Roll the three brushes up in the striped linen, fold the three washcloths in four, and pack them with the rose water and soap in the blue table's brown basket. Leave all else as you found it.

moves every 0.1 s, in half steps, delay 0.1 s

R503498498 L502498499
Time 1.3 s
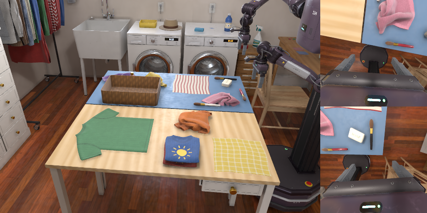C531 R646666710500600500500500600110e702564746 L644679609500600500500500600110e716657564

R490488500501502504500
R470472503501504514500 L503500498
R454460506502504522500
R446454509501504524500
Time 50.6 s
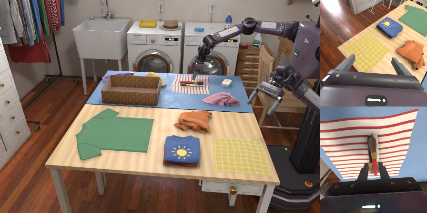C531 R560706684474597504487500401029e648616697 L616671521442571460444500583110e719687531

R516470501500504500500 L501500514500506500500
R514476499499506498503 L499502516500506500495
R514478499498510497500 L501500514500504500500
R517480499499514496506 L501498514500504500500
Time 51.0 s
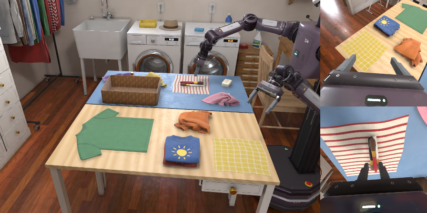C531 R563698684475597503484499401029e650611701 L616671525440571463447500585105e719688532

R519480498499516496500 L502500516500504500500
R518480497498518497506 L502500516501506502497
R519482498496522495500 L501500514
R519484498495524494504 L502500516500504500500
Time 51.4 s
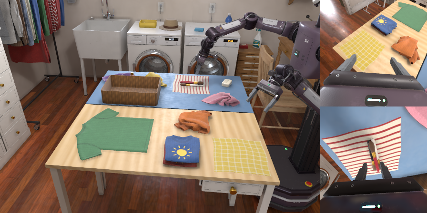C531 R566694683478597505471498404038e651608702 L616671529438571465450499587102e720688533

R520484497495524494500 L502500516500506500500
R522486496495526494503 L502502516500506500500
R522486496497530492500 L502500516500504500500
R521486494497532492504 L501500514498504501496
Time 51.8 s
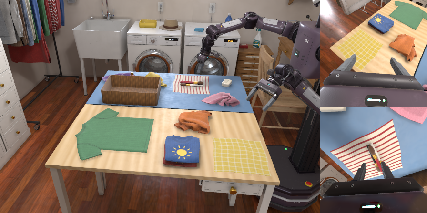C531 R570692683483598505455497411045e651608702 L616672532437571467453499588102e720689534

R521488494495532494500 L499500516500506500500
R524490494495534494504e498494491 L501500517500506500495
R524490494494534492500e499484486 L501498517500504500500
R522488493494534492504e499486486 L502500516500504500500
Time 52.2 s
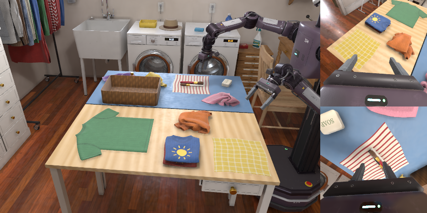C531 R574689681490599505431497427053e650607701 L616672536436571470457500590097e720689534

R522490493495536494500e500488490 L502500516500506500500
R522490493494536495503e499492496 L502500516500506500497
R524492494492536493500e502488496 L502500516500506500500
R525492493492536493503e502490499 L501500517500506500500
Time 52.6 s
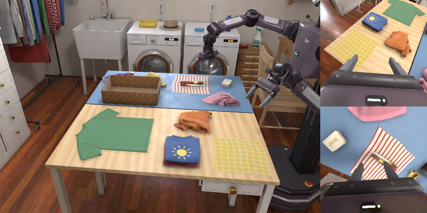C531 R578687679496600501414497449060e651603700 L616672539435571472460500592094e720689534

R524490492494536495500e502494503 L501500517
R521492491494534495500e505494506 L501500517500504500497
R522492493495534496500e505496509 L502502516500506500500
R522492493493532498503e507496515 L502500516501506502500
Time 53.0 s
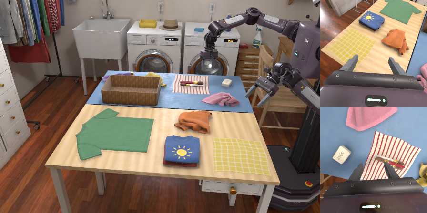C531 R583685678500600497404499474063e652601702 L616673543434571475464500593091e720689534

R522494493493530498500e508498517 L502500519500506500500
R521494491493528498500 L502500519500506500497
R519492493494526499500 L501500517
R519492493496526501500e513492520 L501500517500504500500
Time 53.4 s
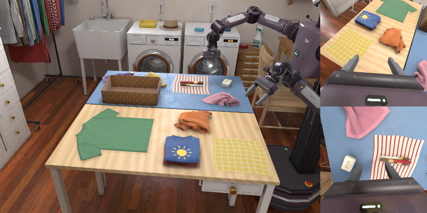C531 R587684676500600492400500496066e655600707 L616673547433571478468500595088e720690536

R519492493494526502500e514490522 L502500516498506501500
R521492491494524502500 L502500516500506500497
R519494493492524503500 L502500516500506500500
R517494492494524505500 L501502517500506500500
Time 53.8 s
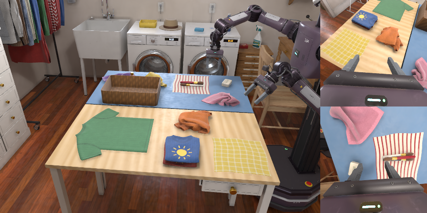C531 R591683674497599488401499516066e659599714 L616673550432571480471500596085e720689536

R518494491494524505500 L501502517500506500500
R518492491494524505500 L502500516500504500497
R519492493492524506500 L502500516500504500500
R518492491492524506500 L502500516500506500500
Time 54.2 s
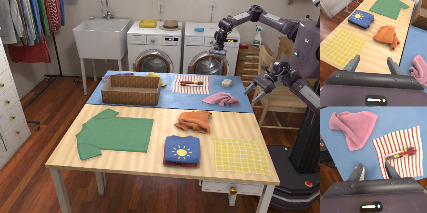C531 R594682672491598485405496532066e663600721 L615674554432571482475500597082e720689536

R518494491492524506500 L502500516501506502500
R518494491492522506500 L502500516501506502497
R518494491492522509500 L501500514500504500500
R515494491492524509500 L501500514500504500500
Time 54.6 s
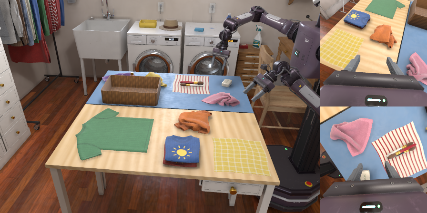C531 R598680670482597481414494550066e668603727 L616674558431571486480500598079e720690538

R515492491492524509500 L502502516500506500500
R517492492492524509500 L502502516500506500500
R518494491492524509500 L502500516500504500500
R517494489492524509500 L501500514500504500496
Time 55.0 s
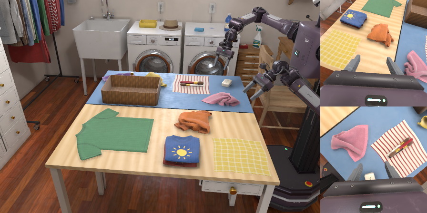C531 R601679669471594480426492566066e673605733 L615674561430571488483500599079e720690538

R515494491492524509500e519500515 L501502514500506500500
R515494491493522511500e518500514 L501500514500506500495
R517494492493522511500 L502500516500506500500
R517494492491524512500 L502500516
